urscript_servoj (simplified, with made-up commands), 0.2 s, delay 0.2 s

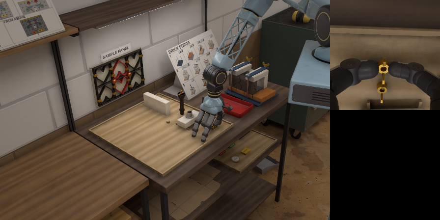R joints 57 83 38 110 -103 36 -14, 549 -175 21, 2 5 -100, 34 94 6, 12, tips 0 -21 158, 30 104 172, 0 14 160, -30 100 174. Torso joints 855. Base. Camera 59 1307 1052, 38 -77 -51, -91 -42 -5
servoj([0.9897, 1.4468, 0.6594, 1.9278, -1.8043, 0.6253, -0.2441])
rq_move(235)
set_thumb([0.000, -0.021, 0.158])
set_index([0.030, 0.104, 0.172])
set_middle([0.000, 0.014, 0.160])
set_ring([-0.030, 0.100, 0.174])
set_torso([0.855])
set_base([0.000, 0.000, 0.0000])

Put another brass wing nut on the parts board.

servoj([0.9890, 1.4588, 0.6514, 1.9167, -1.8153, 0.6152, -0.2438])
rq_move(255)
set_thumb([0.000, -0.017, 0.156])
set_middle([0.000, 0.009, 0.158])
set_ring([-0.030, 0.101, 0.173])
set_base([0.000, 0.000, 0.0001])
